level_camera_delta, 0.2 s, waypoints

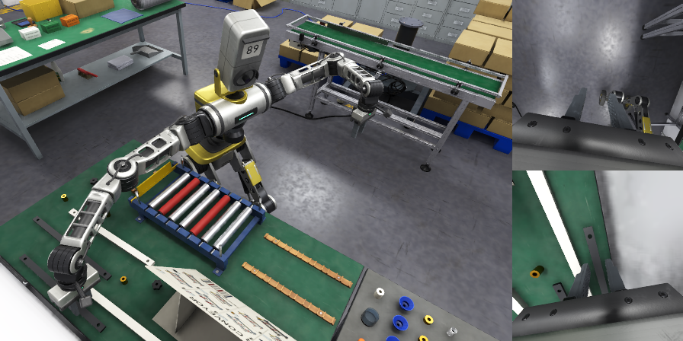R -445 923 355, -9 99 -14, -54 -17 -82, 29. L 465 810 1046, 0 100 0, -73 0 -68, 39. Base. Camera 997, 3 71 70, 100 -5 0

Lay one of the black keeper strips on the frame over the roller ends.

R500499502501501499500 L499500500 B500500500
